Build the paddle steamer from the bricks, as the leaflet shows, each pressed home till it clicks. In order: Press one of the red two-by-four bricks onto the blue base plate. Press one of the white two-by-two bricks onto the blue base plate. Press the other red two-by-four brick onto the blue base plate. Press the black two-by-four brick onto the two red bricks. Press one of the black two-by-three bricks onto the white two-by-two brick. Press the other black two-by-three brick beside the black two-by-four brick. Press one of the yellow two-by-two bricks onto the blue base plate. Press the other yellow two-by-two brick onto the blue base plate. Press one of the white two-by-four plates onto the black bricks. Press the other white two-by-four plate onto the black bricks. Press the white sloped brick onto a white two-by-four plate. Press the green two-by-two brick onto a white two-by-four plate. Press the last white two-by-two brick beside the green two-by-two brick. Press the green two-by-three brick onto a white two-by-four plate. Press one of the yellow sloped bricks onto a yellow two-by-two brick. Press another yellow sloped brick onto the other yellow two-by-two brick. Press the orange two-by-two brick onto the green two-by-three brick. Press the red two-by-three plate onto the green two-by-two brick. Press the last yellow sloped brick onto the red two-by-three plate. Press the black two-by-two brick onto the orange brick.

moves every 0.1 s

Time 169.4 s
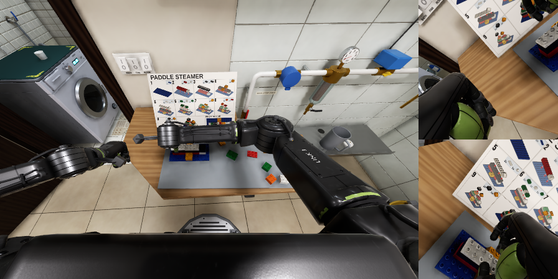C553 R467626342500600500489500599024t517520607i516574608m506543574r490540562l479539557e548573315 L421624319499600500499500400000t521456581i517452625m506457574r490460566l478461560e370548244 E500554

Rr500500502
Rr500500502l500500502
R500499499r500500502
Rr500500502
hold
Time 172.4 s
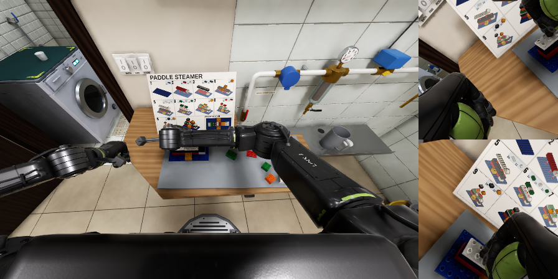C553 R466631344499600502489498599000t522544581i518543623m506544574r490540566l478539560e546577314 L420623320499600501499501400000t521456581i517452625m506457574r490460566l478461560e369548245 E500554

R501517496
R501518496i499504502
Ri499505502
R501514496
R501508495i499508503
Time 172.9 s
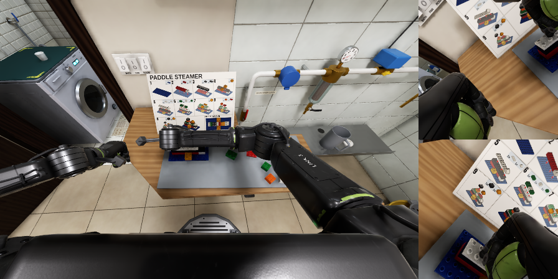C553 R466631344499600501489498599000t522544581i518543623m506544574r490540566l478539560e546578313 L420623320499600501499501400000t521456581i517452625m506457574r490460566l478461560e369547245 E500554

R501501495i498509503
R501495496i498510503
R501489498
R502484500
R502486499i500501500
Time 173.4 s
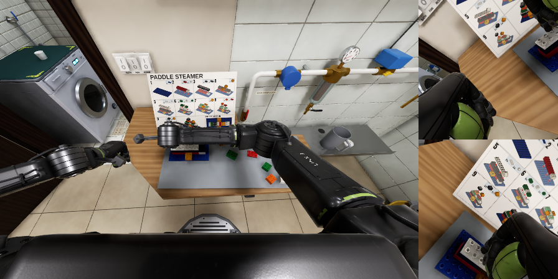C553 R466626342500600500489500599000t522545581i517552626m506544574r490540566l478539560e547577313 L421623319499600500499500400000t521456581i517452625m506457574r490460566l478461560e369547244 E500554

Ri500497499
R501497499
hold
hold
Lt500500502i500497501m500500501
Lt499502518i499483504m500499512
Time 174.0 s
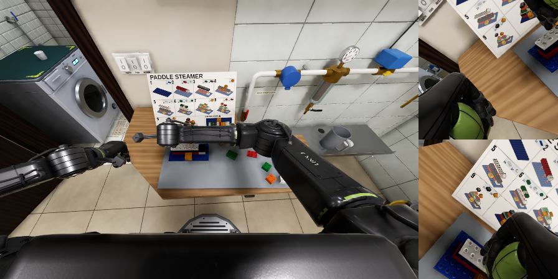C553 R466625342500600500489500599000t522545581i517548624m506544574r490540566l478539560e547576314 L421623319499600500499500400000t521456582i517450625m506457575r490460566l478461560e369547244 E500554

Lt497519538i501463504m499490532
Lt495542540i504455500m499461546l501500500
Lt496552524i506464497m501441537
Lt498536506i506478496m501456517
Lt499518498i504485496m501475502
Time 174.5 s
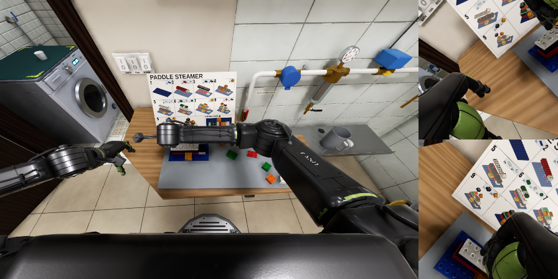C553 R466625342500600500489500599000t522545581i517548624m506544574r490540566l478539560e547576314 L421623319499600500499500400090t516507624i523403627m506403626r490460566l478461560e369547244 E500554

Lt499507498i502490497m500489499
hold
hold
R508495497 Lt500498500i500501500m500503500
R517492496 Lt500489501i500511500m500513500
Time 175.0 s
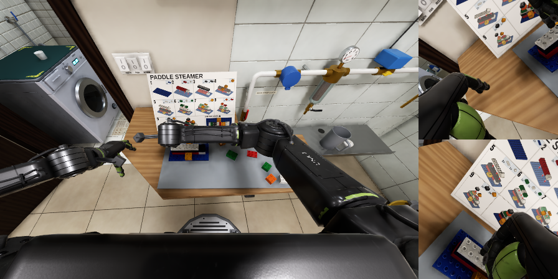C553 R468625342500600500489500599000t522545581i517548624m506544574r490540566l478539560e548576314 L421623319499600500499500400096t515512623i524398625m506395625r490460566l478461560e369547244 E500554

R531493494e528496504 Lt500484501
R543497492 L502498499t500485501i500507499m500512500
R551499490500499500500 L508495501t500487500i500508499m500512500
R554499489 L517492504500499500500t500487500i500512500m500512500
R555499489500499500500e553497491 L530494509t500488500i500512500m500512500
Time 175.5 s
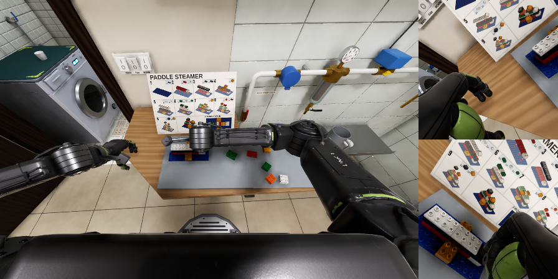C553 R493623337500600501488499599000t522545581i517548624m506544574r490540566l478539560e571576313 L425621321499600500500500400055t515488624i523417625m506417625r490460566l478461560e369551246 E500554

R555500490i500501500e553494488 L541497512500500500500t500496500i500511500m500506500
R555500490499499499500e553492484 L550499515t500498500i500505500m500505500
R555499490499498499500 L553499516t500498500i500504500m500504500
R555499489 L554499516t500497500i500501500e535549549
R555500489500499500500i500502501 L554499515t501493499i500505499m500503499r500500499l501499499e541540548
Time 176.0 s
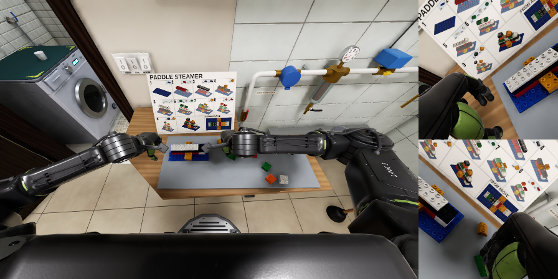C553 R522623332500600500486500599000t522544581i518546624m506544574r490540566l478539560e600572303 L452621329499600500499500400042t515482624i523425625m506425625r490460566l478461560e381579267 E500554

R555499489500499500500 L555499515t500499500i500501500m501500500r499500500l500499500e546534546
R554499489500499500500 L554499516i500499500r500500501e549528543
R555500489500499500500 L554499516m500499501r500500501e551522540
R555500489500499500500 L554499516e551516535
R555499489500499500500 L554499515e552511531
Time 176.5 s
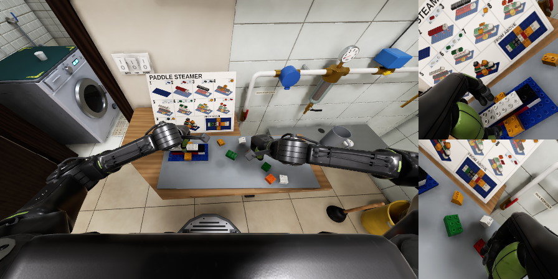C553 R551624327500600500484500599000t522545581i518548625m506544574r490540566l478539560e625563279 L481621339499600500499500400041t515481624i523425625m506425625r490460566l478461560e407593290 E500554

R554499489500499500500 L553500515e552506528
R554501490500499500500 L552500516
R552504490 L552499516500500499500
R548508491500499499500 L552499516
R540512492 L552500516
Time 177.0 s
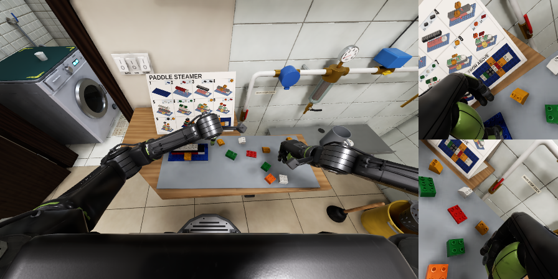C553 R576626322500600501482499598000t522545581i518548625m506544574r490540566l478539560e635551251 L506622347499600500499500400042t515481624i523425625m506425626r490460566l478461560e435594303 E500554

R526514494 L552502516e551491511
R512513497 L552504515e549487509
R503507499 L551507515e547479511
L550511515e545472511
L543516514e541471508
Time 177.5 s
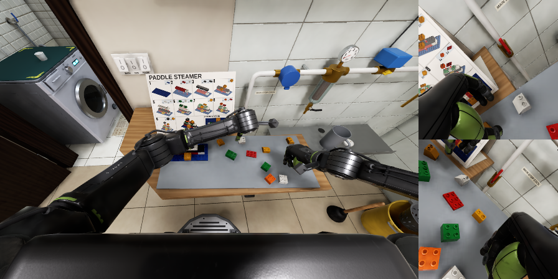C553 R584631321500600500482500598000t522545581i518548625m506544574r490540566l478539560e636550246 L537626356499600500499500400042t515481624i523425625m506425626r490460566l478461560e461585308 E500554

R499498499500500500500 L534520511e536475503
L520519507e524483501
L508515503e512491500
L500509501e504497500
hold
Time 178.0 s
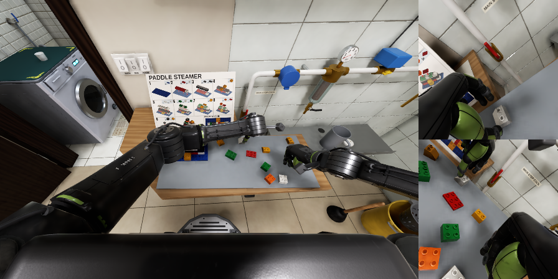C553 R584631321500600500481500598000t522545581i518548625m506544574r490540566l478539560e636550246 L545635359499600500499500400042t515481624i523425625m506425626r490460566l478461560e472577309 E500554

hold
hold
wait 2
R498499499 L498499499
L497499499
hold
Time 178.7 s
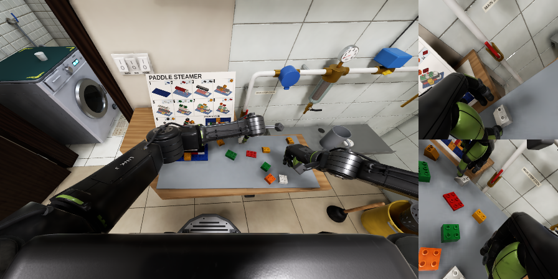C553 R583631321500600500482500598000t522545581i518548625m506544574r490540566l478539560e636550247 L545635359499600500499500400042t515481624i523425625m506425626r490460566l478461560e471577309 E500554

R498499499
hold
hold
L501500498
L503503498500501500500
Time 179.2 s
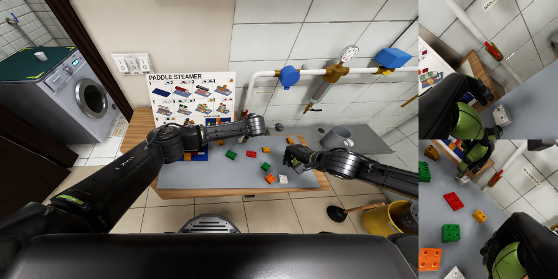C553 R583631321500600500482500598000t522545581i518548625m506544574r490540566l478539560e636550247 L545635359499600500499500400042t515481624i523425625m506425626r490460566l478461560e471577309 E500554

L502511498
L500517499
L499515499
L499508499
L499503499
